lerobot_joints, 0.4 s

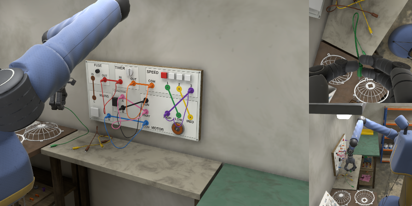R joints 115 -1 -110 97 -61 20 -16, 671 247 1035, 2 8 -100, -90 -44 -6, 2, tips 0 -15 159, 15 6 160, -15 13 160. Torso joints 699. Base. Camera -398 -933 1526, 83 48 -29, 50 -87 -1
{"j1.pos": 115.3, "j2.pos": -1.2, "j3.pos": -110.5, "j4.pos": 97.2, "j5.pos": -61.2, "j6.pos": 20.2, "j7.pos": -15.8, "grip.pos": 1, "thumb_x.pos": 0.0, "thumb_y.pos": -14.6, "thumb_z.pos": 158.6, "index_x.pos": 15.2, "index_y.pos": 5.8, "index_z.pos": 160.1, "middle_x.pos": -15.2, "middle_y.pos": 13.0, "middle_z.pos": 160.3, "t1.pos": 699.2, "forward.pos": 0.0, "left.pos": 0.0, "turn_left.pos": 0.0}

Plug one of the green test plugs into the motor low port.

{"j1.pos": 117.7, "j2.pos": 1.7, "j3.pos": -100.9, "j4.pos": 95.6, "j5.pos": -71.0, "j6.pos": 21.7, "j7.pos": 27.4, "grip.pos": 0, "thumb_x.pos": 0.0, "thumb_y.pos": -5.5, "thumb_z.pos": 153.6, "index_x.pos": 15.2, "index_y.pos": -1.2, "index_z.pos": 156.1, "middle_x.pos": -15.2, "middle_y.pos": 4.5, "middle_z.pos": 156.3, "t1.pos": 699.7, "forward.pos": 0.0, "left.pos": 0.0, "turn_left.pos": 0.0}
